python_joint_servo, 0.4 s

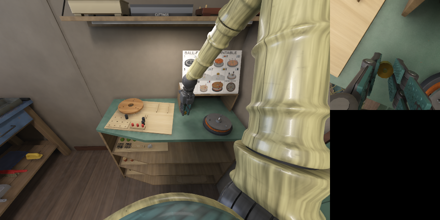R joints 153 20 -15 117 -19 -32 9, 609 -447 103, 1 1 -100, -27 -96 -1, 25. Torso joints 634. Camera 126 -40 613, 69 -36 -63, -46 -89 0
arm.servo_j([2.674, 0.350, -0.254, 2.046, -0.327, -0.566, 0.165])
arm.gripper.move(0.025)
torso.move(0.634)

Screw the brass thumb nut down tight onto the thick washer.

arm.servo_j([2.793, 0.447, -0.414, 2.096, -0.432, -0.574, 0.047])
arm.gripper.move(0.000)
torso.move(0.635)
